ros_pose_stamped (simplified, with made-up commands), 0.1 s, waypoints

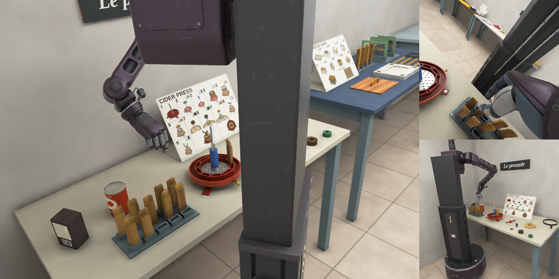R 257 -176 222, -5 -13 -99, -96 27 1, 8, tips 13 24 105, 13 54 105, 6 36 62, -8 34 56, -17 33 50. Base. Camera -186 537 670, 33 -82 -47, -94 -34 -8
pose: {position: {x: 0.2569, y: -0.1760, z: 0.2223}, orientation: {x: 0.601, y: -0.796, z: 0.038, w: 0.059}}
gripper: {position: 0.0081}
thumb: {thumb_x: 0.0126, thumb_y: 0.0245, thumb_z: 0.1047}
index: {index_x: 0.0126, index_y: 0.0543, index_z: 0.1053}
middle: {middle_x: 0.0055, middle_y: 0.0361, middle_z: 0.0618}
ring: {ring_x: -0.0080, ring_y: 0.0336, ring_z: 0.0555}
little: {little_x: -0.0175, little_y: 0.0328, little_z: 0.0498}
base: {forward: 0.0000, left: 0.0000, turn_left: 0.000}

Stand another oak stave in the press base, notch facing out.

pose: {position: {x: 0.2861, y: -0.1131, z: 0.1846}, orientation: {x: 0.539, y: -0.839, z: 0.029, w: 0.073}}
gripper: {position: 0.0087}
thumb: {thumb_x: 0.0126, thumb_y: 0.0243, thumb_z: 0.1048}
index: {index_x: 0.0125, index_y: 0.0542, index_z: 0.1053}
middle: {middle_x: 0.0054, middle_y: 0.0359, middle_z: 0.0613}
ring: {ring_x: -0.0081, ring_y: 0.0335, ring_z: 0.0555}
little: {little_x: -0.0173, little_y: 0.0329, little_z: 0.0499}
base: {forward: 0.0000, left: 0.0001, turn_left: 0.000}
